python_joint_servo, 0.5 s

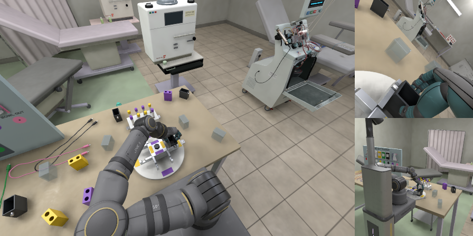R joints -90 72 -91 131 41 59 63, 360 -29 70, -2 -1 -100, -1 -100 1, 31, tips 13 17 104, 18 61 105, 3 62 106. Torso joints 551. Base. Camera 9 123 673, 58 -30 -75, -46 -89 0
arm.servo_j([-1.574, 1.252, -1.595, 2.285, 0.719, 1.030, 1.106])
arm.gripper.move(0.031)
arm.move_thumb(0.013, 0.017, 0.104)
arm.move_index(0.018, 0.061, 0.105)
arm.move_middle(0.003, 0.062, 0.106)
torso.move(0.551)
base.move(0.000, 0.000, 0.000)

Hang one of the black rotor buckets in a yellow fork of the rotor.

arm.servo_j([-1.571, 1.254, -1.581, 2.286, 0.728, 1.022, 1.109])
arm.gripper.move(0.040)
arm.move_thumb(0.013, 0.012, 0.105)
arm.move_index(0.018, 0.067, 0.106)
arm.move_middle(0.003, 0.068, 0.106)
